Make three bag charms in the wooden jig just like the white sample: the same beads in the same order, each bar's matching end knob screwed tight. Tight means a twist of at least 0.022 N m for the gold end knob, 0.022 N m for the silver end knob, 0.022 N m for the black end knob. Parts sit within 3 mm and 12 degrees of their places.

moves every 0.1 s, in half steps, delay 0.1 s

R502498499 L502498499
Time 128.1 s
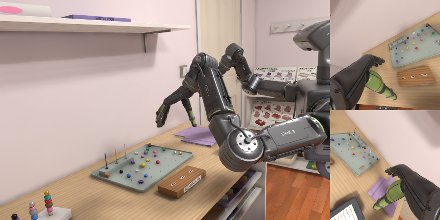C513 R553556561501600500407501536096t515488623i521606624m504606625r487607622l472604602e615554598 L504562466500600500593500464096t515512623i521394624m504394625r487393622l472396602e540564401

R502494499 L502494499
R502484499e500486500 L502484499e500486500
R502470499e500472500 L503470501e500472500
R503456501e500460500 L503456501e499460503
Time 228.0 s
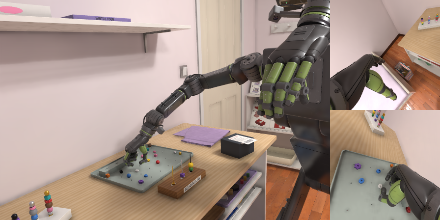C513 R459621511498600499409497459013t518527606i518567608m506543574r490541566l479539559e533544571 L549527365500600500586500552096t515512623i521394624m504394625r487393622l472396602e622529352

hold
R502510499
R502520499
R502528499501500502500
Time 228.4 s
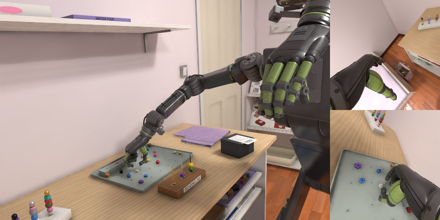C513 R459623511498600499409497459013t518527606i518567608m506543574r490541566l479539559e533545570 L549527365500600500586500552096t515512623i521394624m504394625r487393622l472396602e622529352

R500528500
R503522501
R502512499
R503504501
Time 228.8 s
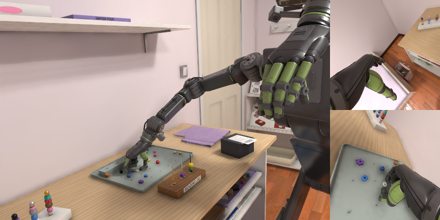C513 R459628511497600499409497459013t518527606i518567608m506543574r490541566l479539559e533548569 L549527365500600500586500552096t515512623i521394624m504394625r487393622l472396602e622529352

hold
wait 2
Rt500504500i500495500
hold
hold
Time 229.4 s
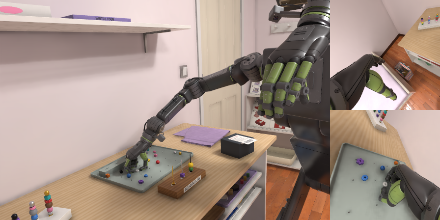C513 R459628511497600499409497459010t517529606i518565608m506543574r490541566l479539559e533548569 L549527365500600500586500552096t515512623i521394624m504394625r487393622l472396602e622529352

Ri501495500
hold
Rt500498501i501495501
Rt500499500i500499500
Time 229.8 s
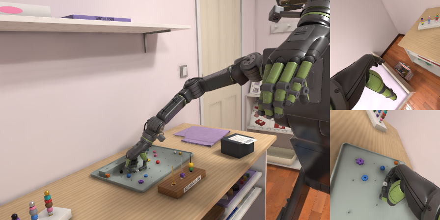C513 R459628511497600499409497459005t518532606i518560608m506543574r490541566l479539559e533548569 L549527365500600500586500552096t515512623i521394624m504394625r487393622l472396602e622529352

Rt500502499i500498498m500500498r500500498l500500498
Rm501500497r500500497
Rt500504499i500497499l501500497
Rm500500497r500500497
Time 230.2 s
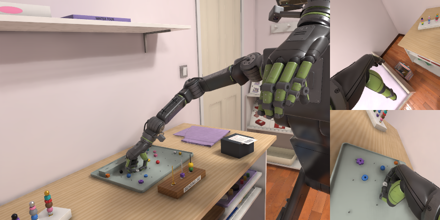C513 R459628511497600499409497459004t518533605i518559607m506543571r490541563l479539558e533548569 L549527365500600500586500552096t515512623i521394624m504394625r487393622l472396602e622529352

Rm500500497r500500497l501501498
Rm500500497l500500498
Ri501496499m500500497r500500497l500500498
R502496499
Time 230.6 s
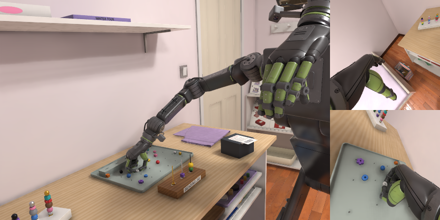C513 R459628511497600499409497459003t518533606i518559608m507543568r490540561l479540555e533548569 L549527365500600500586500552096t515512623i521394624m504394625r487393622l472396602e622529352

R502490499m500501498r500501498l500501498
R504480495500496500500
R510468489500490500500
R521458477500482500500m500501499r500501499l500501499
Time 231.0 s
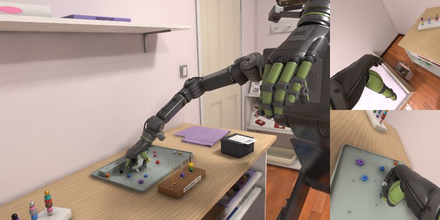C513 R459626510497600499410497457003t518533606i519559608m507544566r490541558l479541553e533546570 L549527365500600500586500552096t515512623i521394624m504394625r487393622l472396602e622529352

R536454463500474500500
R548450448500470500500
R560446434500470500500
R566444425500470500500
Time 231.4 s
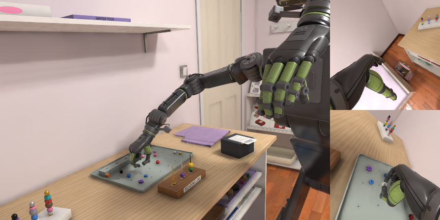C513 R467616501497600499419497441004t518533606i519559608m507545565r490542558l478541552e534542572 L549527365500600500586500552096t515512623i521394624m504394625r487393622l472396602e622529352

R568446421500468500500e490484495
R569450423500468500500e488492489
R571450422499470498500e488502484
R568456424499470498500e483506477
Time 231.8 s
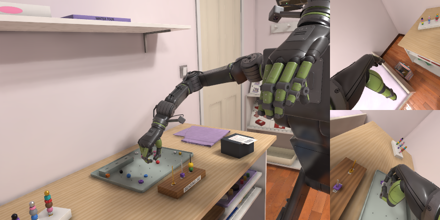C513 R482605485497600498435497424004t518533606i519559608m507545565r490542558l478541552e532540570 L549527364500600500586500552096t515512623i521394624m504394625r487393622l472396602e622529352

R559464432500468500500e481504477
R550476444500470500500
R540484458499474498500
R527494471499478498500
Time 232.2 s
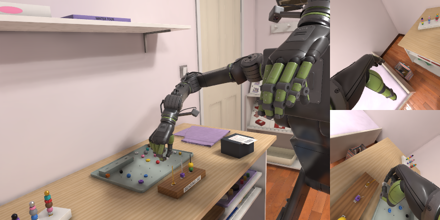C513 R494599471498600497453497412004t518533606i519559608m507545565r490542558l478541552e528541566 L549527364500600500586500552096t515512623i521394624m504394625r487393622l472396602e622529352

R515502483500484500500
R509506492500490500500
hold
hold
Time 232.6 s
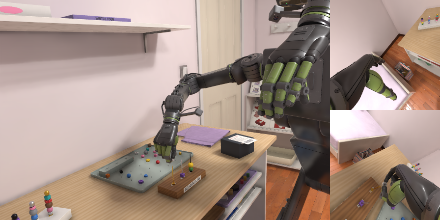C513 R497600468499600497463497407004t518533606i519559608m507545565r490542558l478541552e527542564 L549527364500600500586500552096t515512623i521394624m504394625r487393622l472396602e622529352

hold
R503502501503500501500
R502506499509500504500
R502506499517500504500
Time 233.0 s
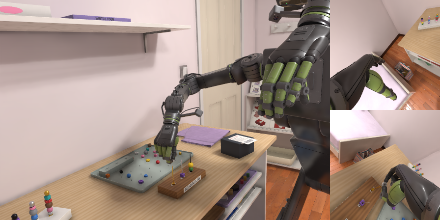C513 R497601468498600500463499407004t518533606i519559608m507545565r490542558l478541552e527543563 L549527365500600500586500552096t515512623i521394624m504394625r487393622l472396602e622529352

R502506499522500505500
R502508499522500505500
R503508498514500503500
R503508501508502502500t501502498i500497498
